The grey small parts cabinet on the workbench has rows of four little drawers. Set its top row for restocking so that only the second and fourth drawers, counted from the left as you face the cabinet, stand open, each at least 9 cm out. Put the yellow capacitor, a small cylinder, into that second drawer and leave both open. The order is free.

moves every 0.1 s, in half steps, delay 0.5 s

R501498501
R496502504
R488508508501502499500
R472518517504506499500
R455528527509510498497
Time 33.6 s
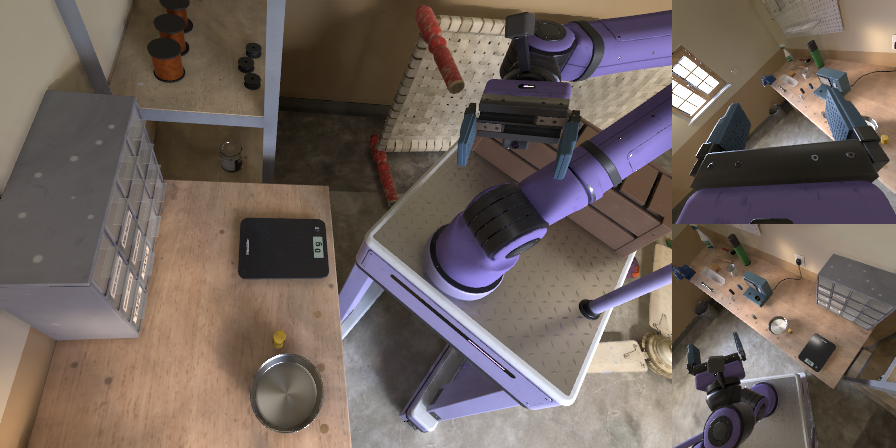C556 R564572325460507409417540539094e686561388

R437538537510514496500
R424546544512518495500
R416554548513518497500
R416554550513518497496
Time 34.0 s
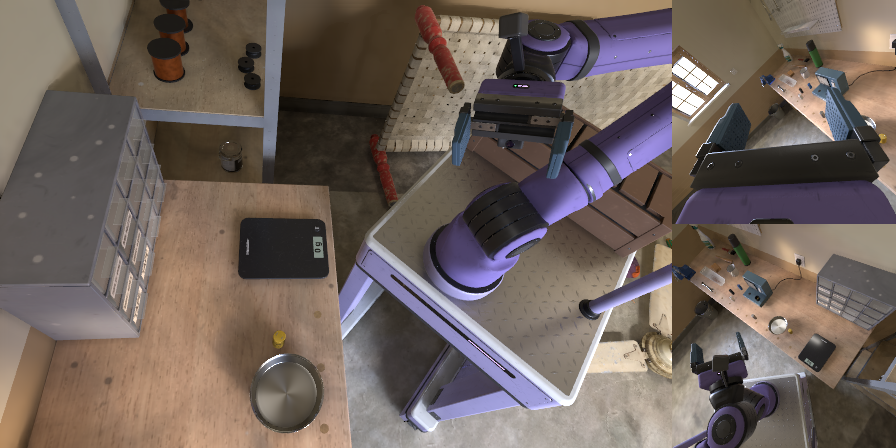C556 R561574327458508409418540541094e684559387

R413554553514520495500
R413554550514520495500
R412554552514520495500
R412556552513520494497
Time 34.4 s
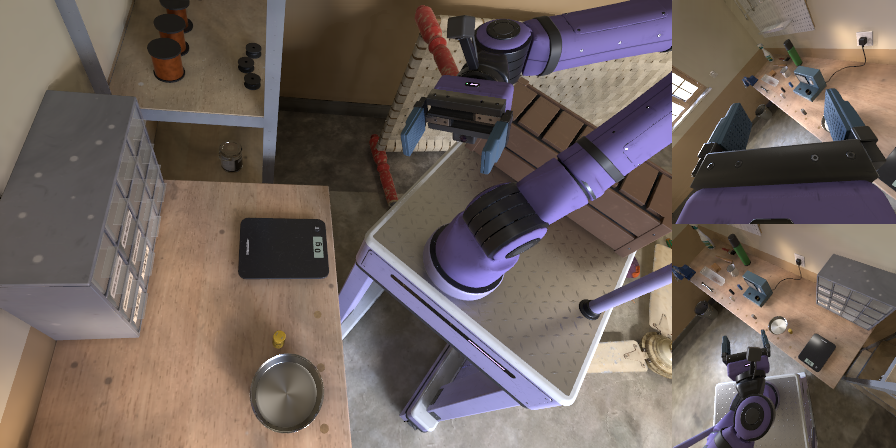C556 R545584336449517416425538554091e671549383

R415554552513520494500
R416556550514520495500
R415556552514520495500
R415556552514520495497
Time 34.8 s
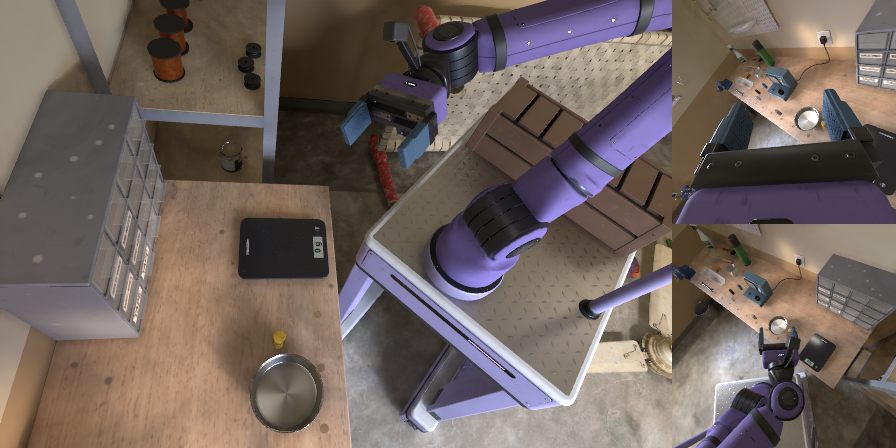C556 R526596347438527426435534567087e650537377

R418554552513520497500
R415558552514520495500
R416558550514520495500
R416558553514520495496
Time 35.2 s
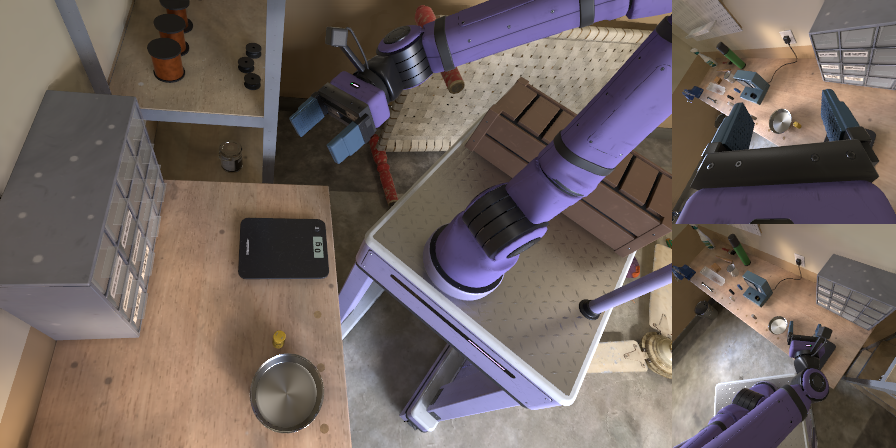C556 R507609358430537439447529579084e624530367

R416558553513520497500
R419556551513520497500
R421556549514520495500
R419556551514520495497
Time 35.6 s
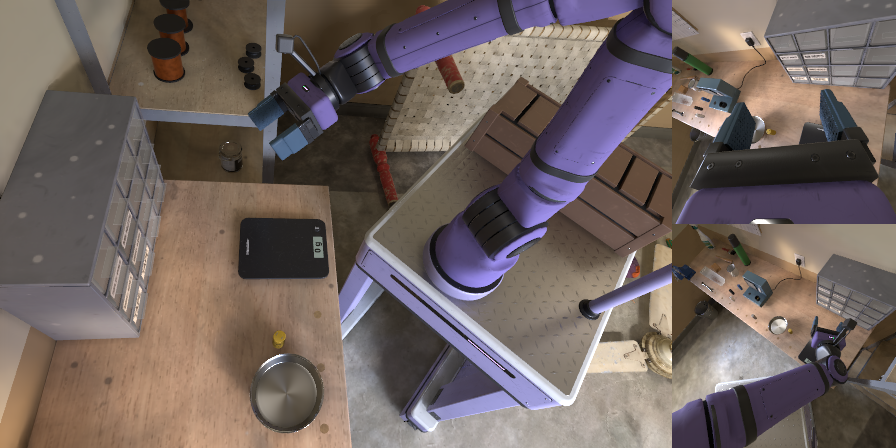C556 R489622369424546454459522589081e595530354

R420556552513522497500
R422556551513520497500
R429550547513518497500
R438544539511516498500e428554479
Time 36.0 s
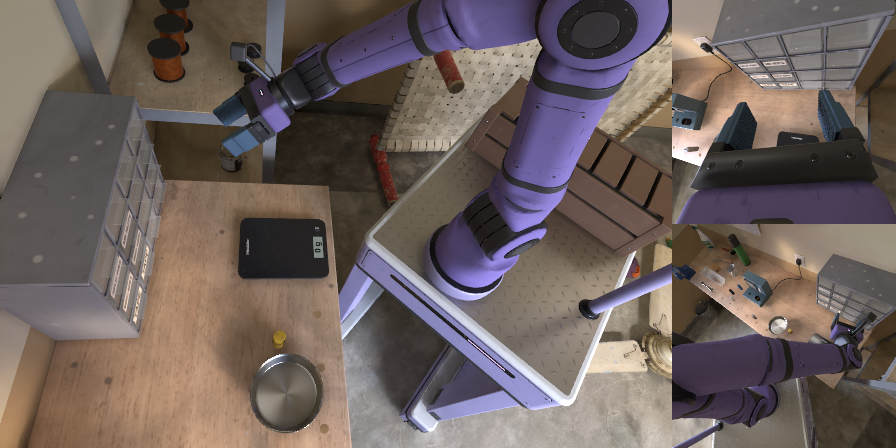C556 R472633380421552468471515595077e574536347

R457528527507512499500e449540481
R472518517504508499500e469526490
R487506509503506500500
hold
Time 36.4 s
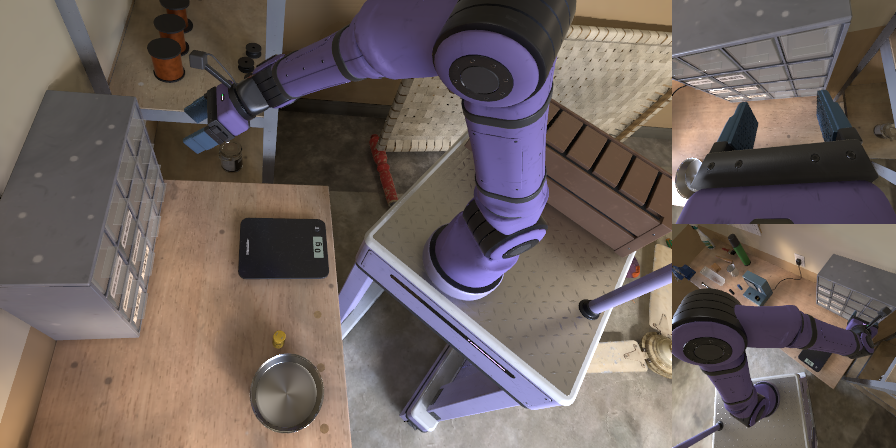C556 R453647392420558487487504599074e547550341

hold
hold
R503498500
hold
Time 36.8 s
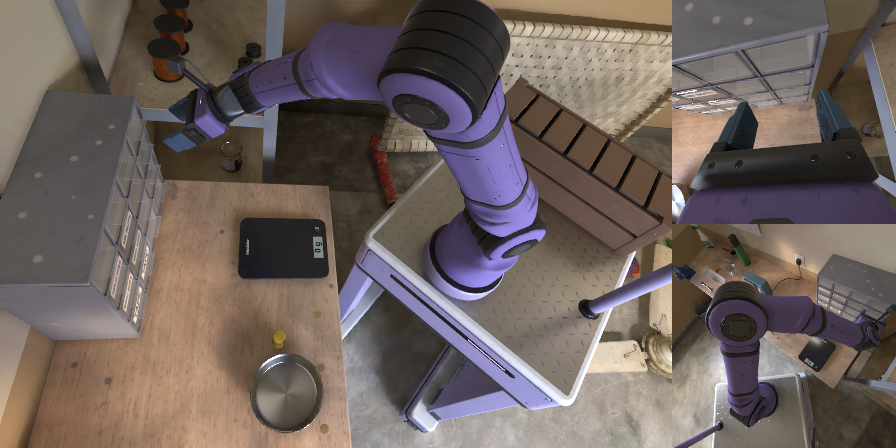C556 R446652396420560495494500600074e539557339

R506494500
R506494500
hold
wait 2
R497500500
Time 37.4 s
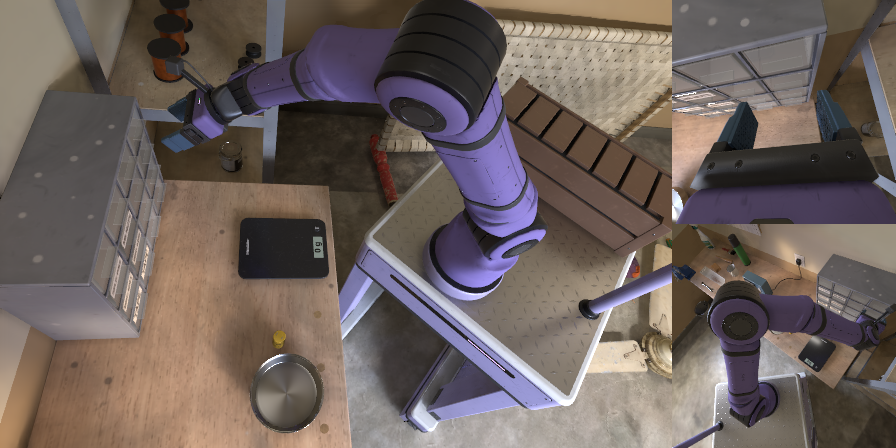C556 R446652396420559495494500600074e539557338

R489506502
R474516501
R464522502500498500500
R460520501
R462514499
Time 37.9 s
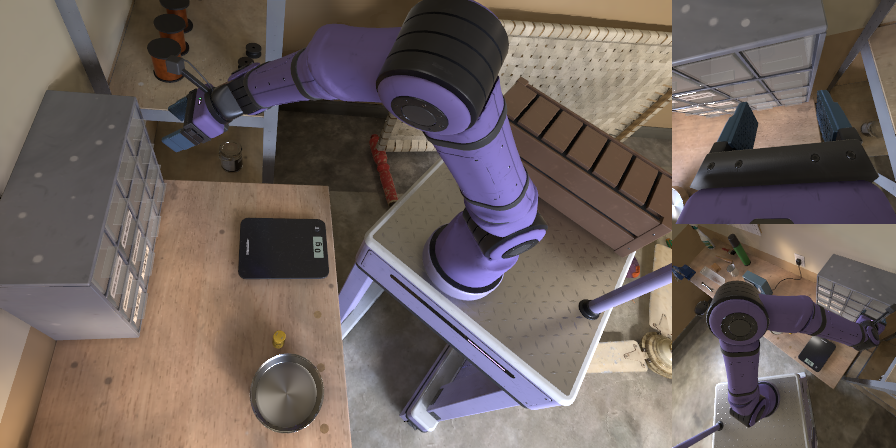C556 R445652396420559495494500600074e539557338

R472506498
R482500500
R490498501
R494496500
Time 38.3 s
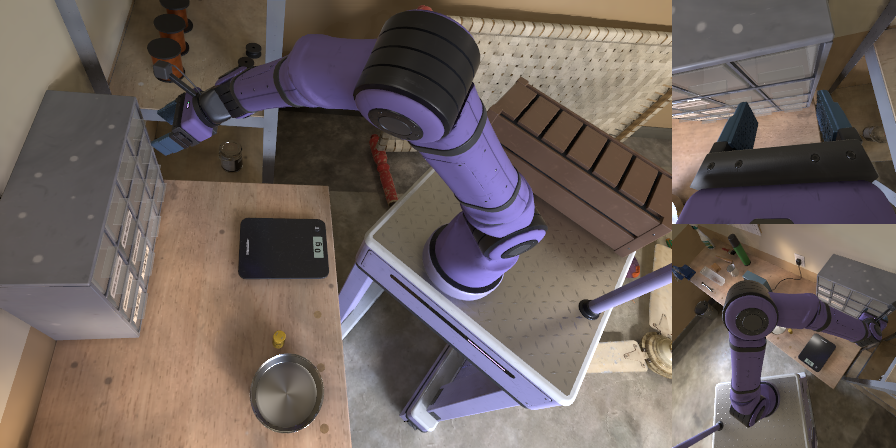C556 R438657397420560494493500600074e533562339

hold
hold
R503498500499500501494
hold
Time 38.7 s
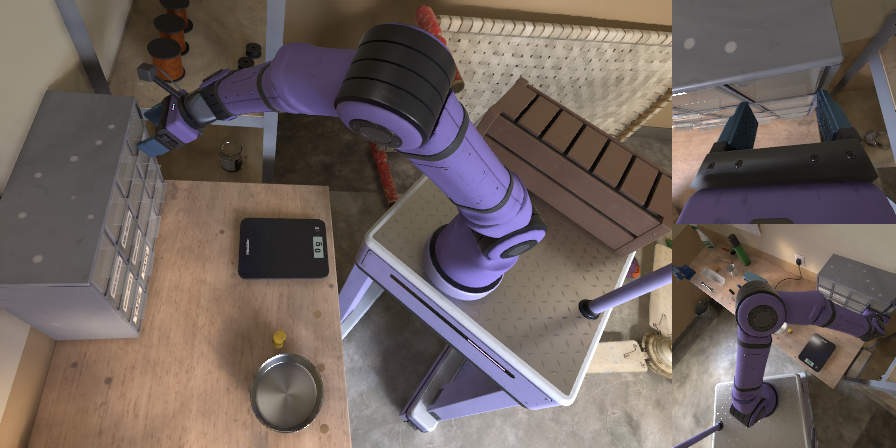C556 R432658396420560495493500600074e529565339

R503496500500500500494
R501496499
R501496499501500501494
hold
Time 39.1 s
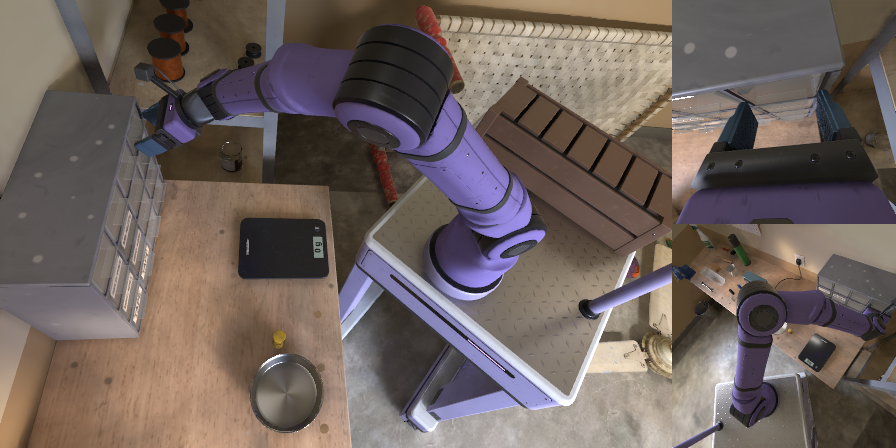C556 R432658396420559494493500600068e529566339

R504498502500500500494
hold
hold
hold
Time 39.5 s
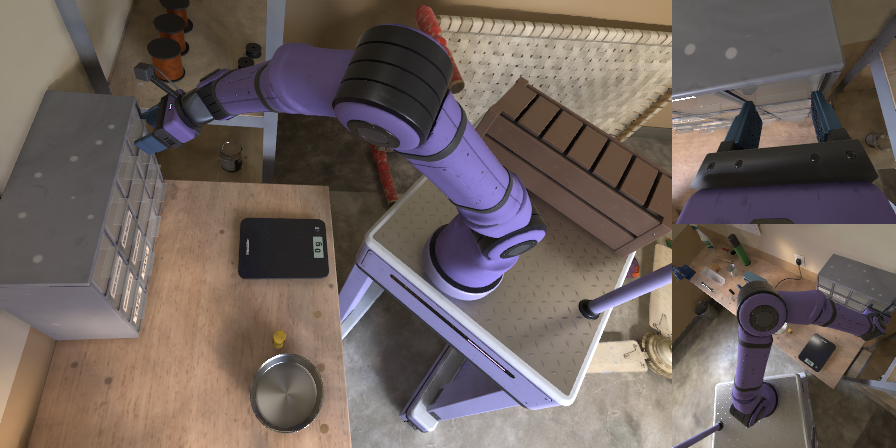C556 R432658396420559494493500600056e529566339

R508498500
R517498501
R532498503
R552498504
R572498506
R585498508
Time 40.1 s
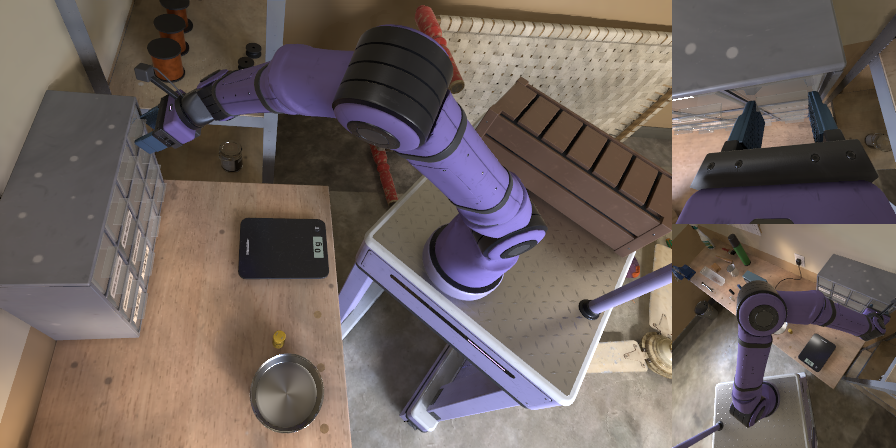C556 R432658396420559495493500600055e530565339

R586496506
R578496506
R561496505
R541496504500500500500
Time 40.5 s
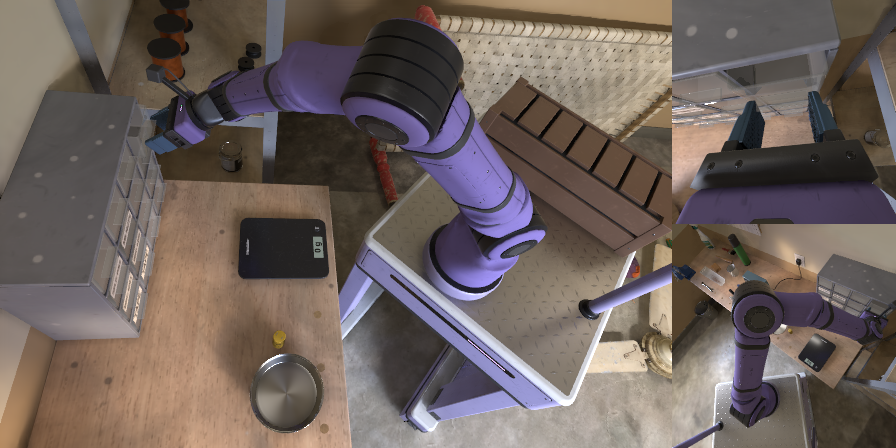C556 R440658397419559495493500600055e534561339

R525496501500500500516
hold
hold
hold
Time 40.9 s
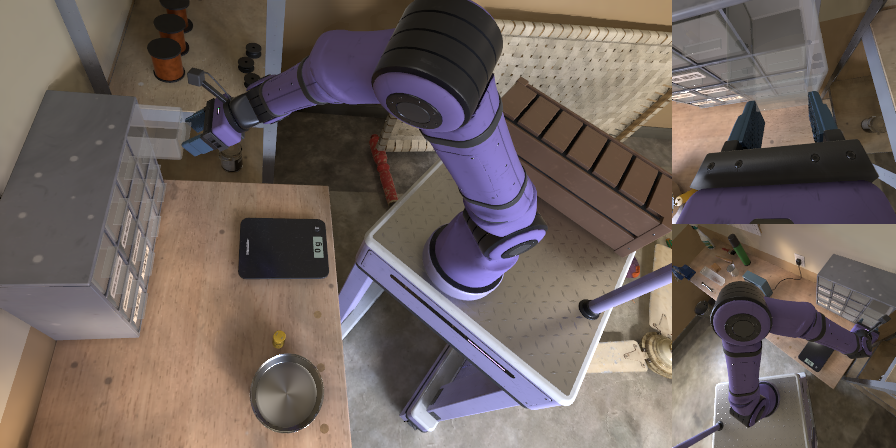C556 R457658398419559495493500600055e540555340

R503498500
hold
hold
R513498502
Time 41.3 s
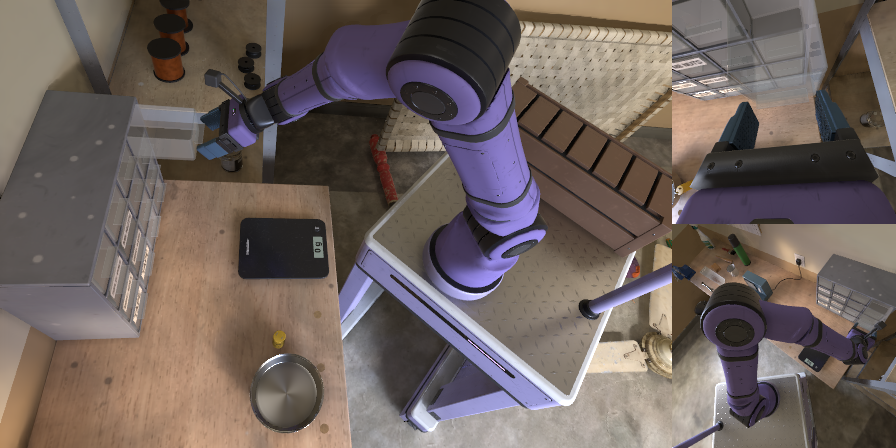C556 R461658398419559495493500600071e542554341

R524498500
R534496496
R539496487
R530496468
R516496446
R507494421
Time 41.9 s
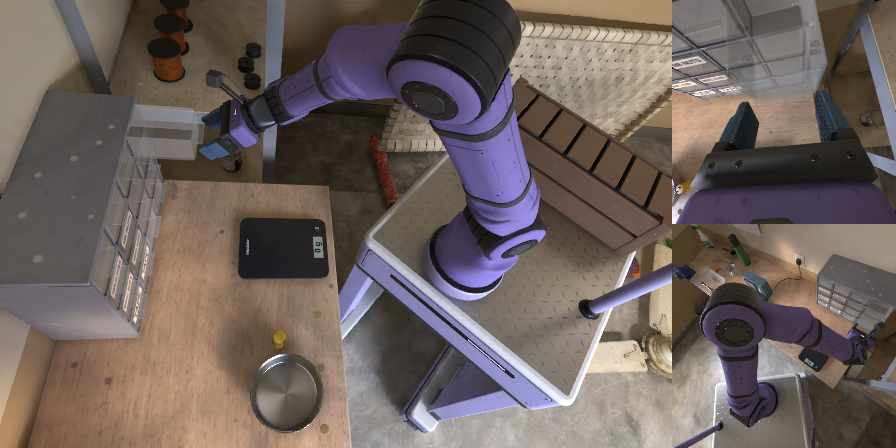C556 R463658398419559495493500600071e542554341

R504494405
R500494395
R492496398
R469496405
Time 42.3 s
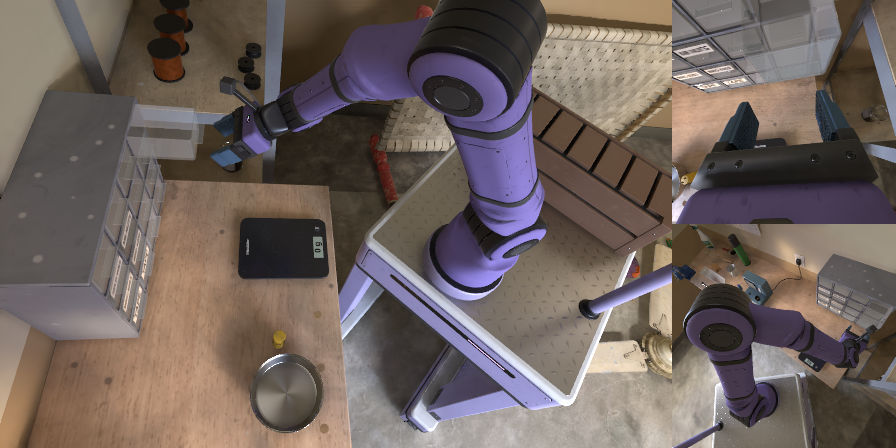C556 R468658391419559495493500600071e548550338

R445498417
R429500435
R420500446499500499500
R426498459
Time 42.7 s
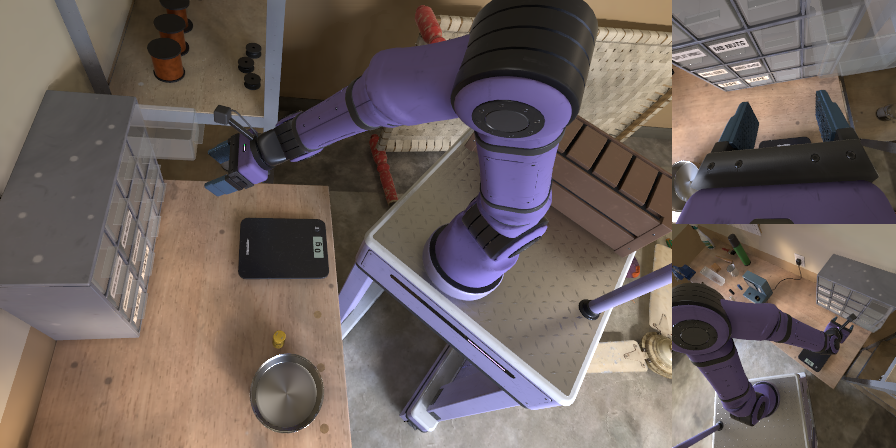C556 R467658370419559495493500600071e556547328

R435498466
R445500477
R451498484500500500500
R465498494
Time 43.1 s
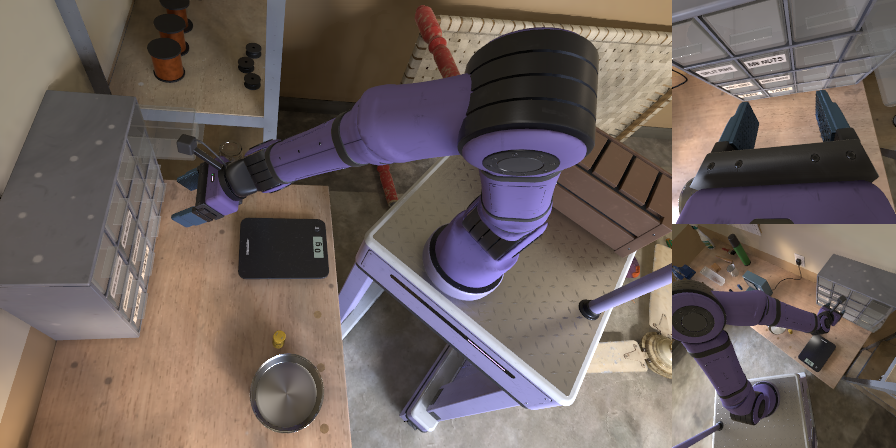C556 R452658354420560494493500600071e552552320

R475498499
R486498499
R494498500
hold
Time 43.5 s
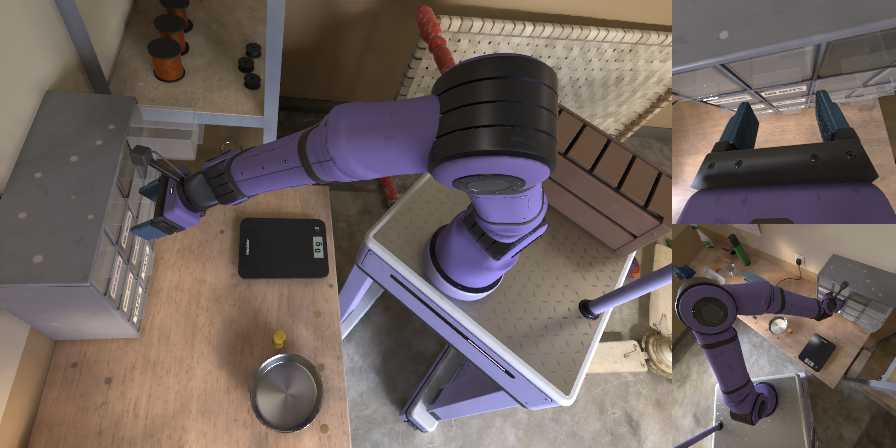C556 R439658348420560494493500600071e547556318

hold
R504496502500500500494
R501496501
R501496501500500500494
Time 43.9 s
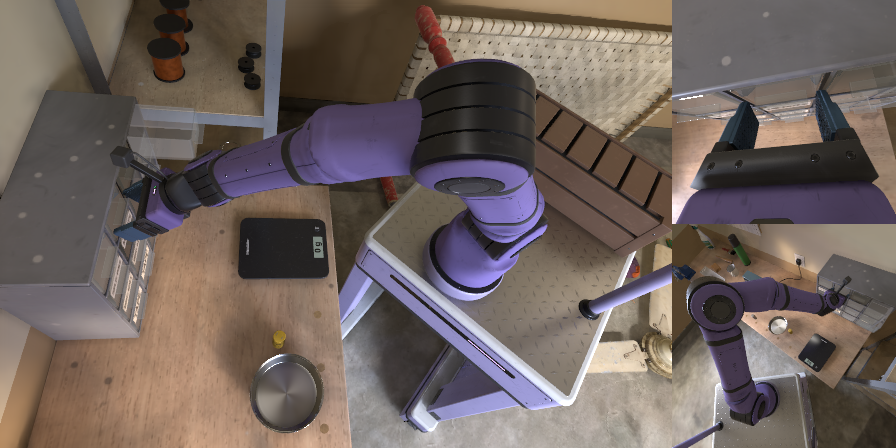C556 R435658348420560494493500600071e544558319

hold
R503498500500500500494
hold
R503498503501502501494
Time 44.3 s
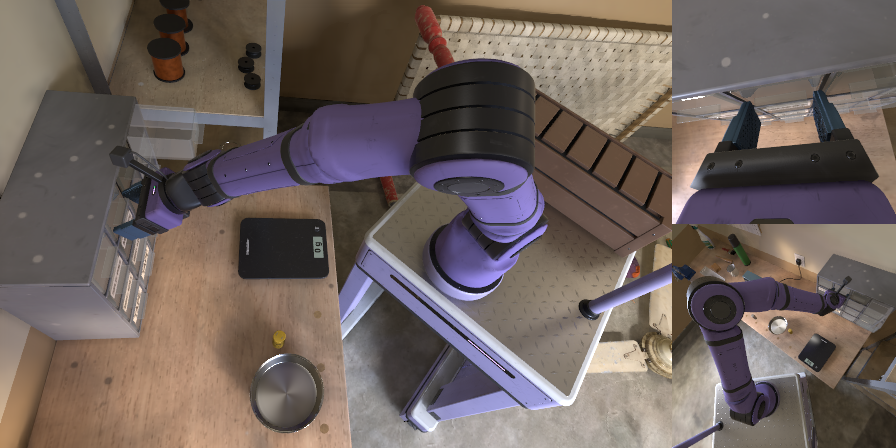C556 R434658348420560495493500600065e544558319

hold
hold
hold
R507498505
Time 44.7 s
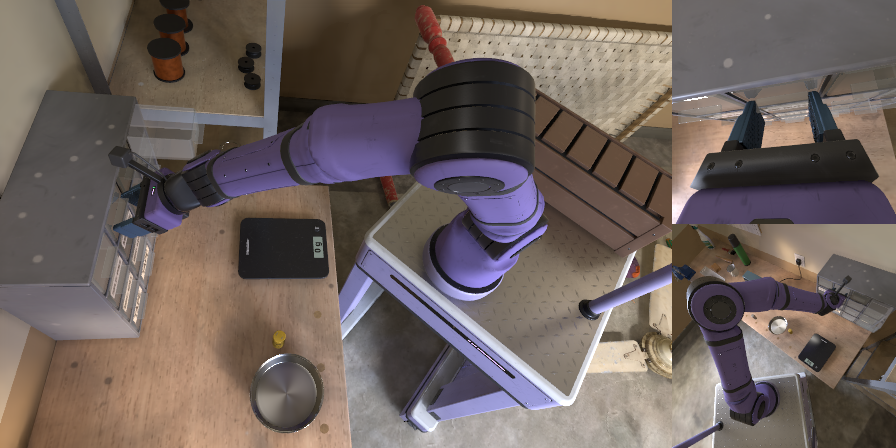C556 R434658348420560494493500600055e544558319

R517498504
R534498505
R553498506
R570498507500502497500
R585496508
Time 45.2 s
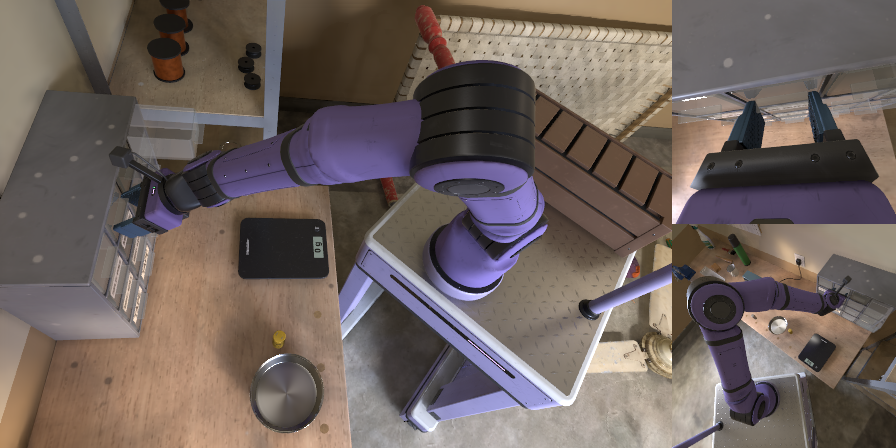C556 R434658348420560494493500600055e544558319

R585496508
R580496506500502500500
R563496505
R542496502
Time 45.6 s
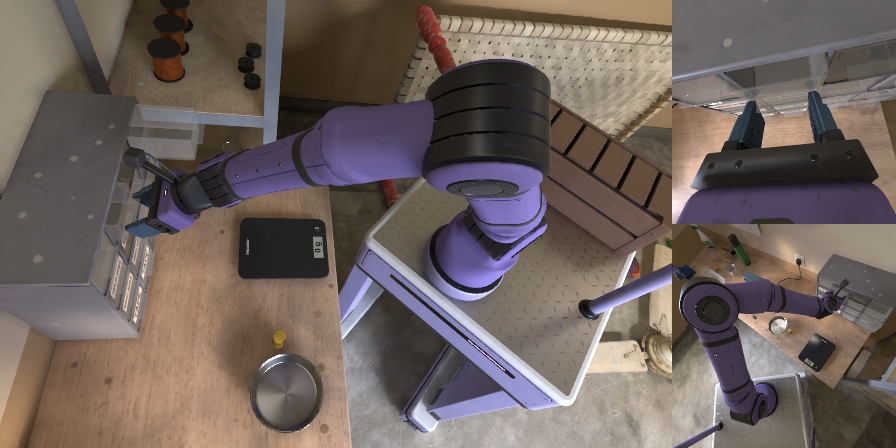C556 R443658348420559494493500600055e550554317

R523496501500500500516
R511496501
hold
R503498500
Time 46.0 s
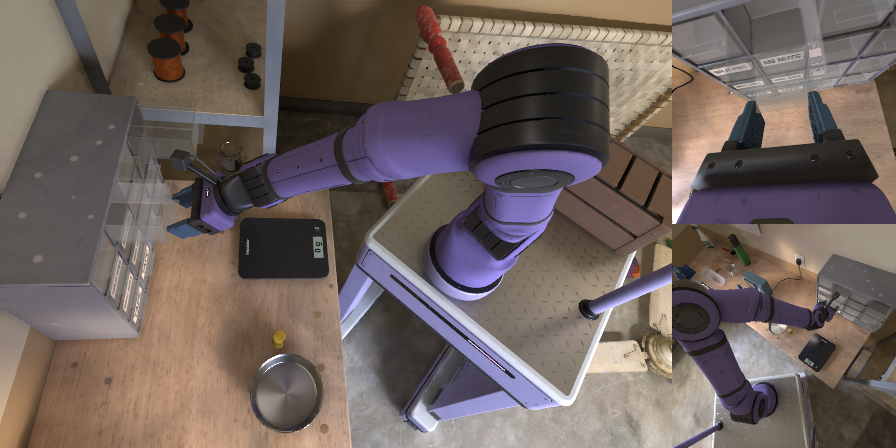C556 R459658349420560494493500600055e558549317

hold
hold
R513498502
R525500501
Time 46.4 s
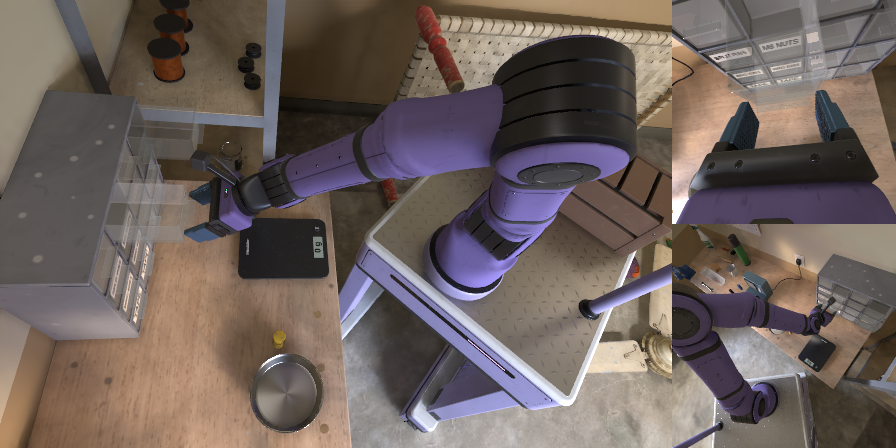C556 R463658350420560494493500600071e560548317

R546506497500502500500
R559514488500506500496
R567526467500512500500
R567536449500518497495
R558540445500520497500e536542385
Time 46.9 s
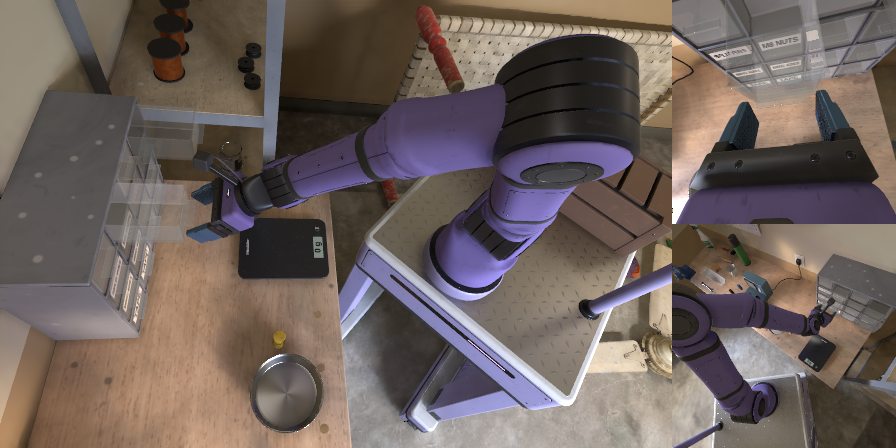C556 R465658350420560494493500600071e560548317

R548534452500520497500e542568355
R545532452500518497495e556584346
R553536445500520497500e576602342
R560540441501522499496e596610353
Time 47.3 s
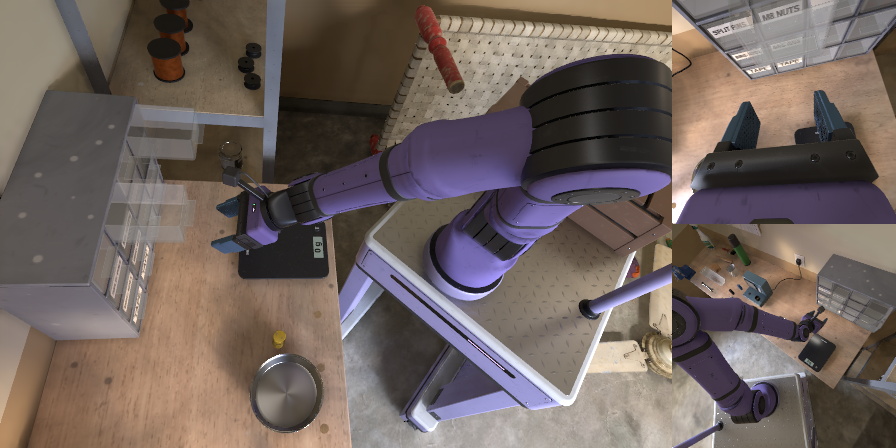C556 R477663345420560499500501600062e565548311

R565544434501524499500e612612373
R569548430500526497497e624602398
R568554432500524497500e615590425
R563558439500520497500e598578448
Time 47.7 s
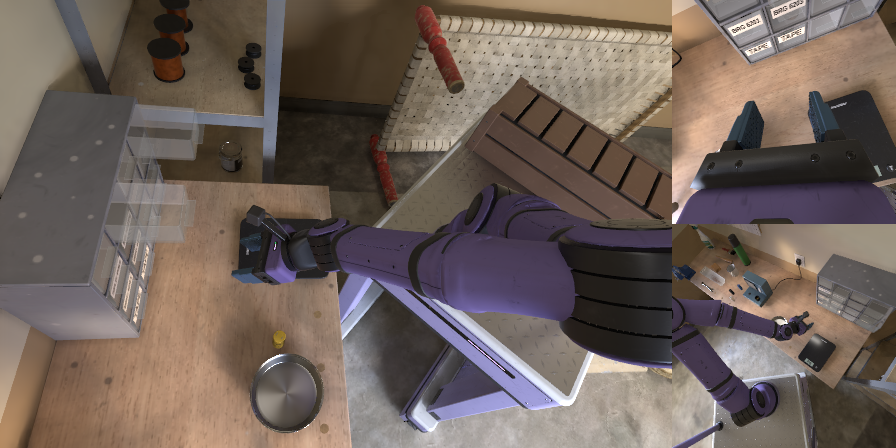C556 R489672332423563512516501599057e579566275

R554564449500514500500e578576458
R542562463500506500500e556578464
R527548479e536564474
R516530488e521542484
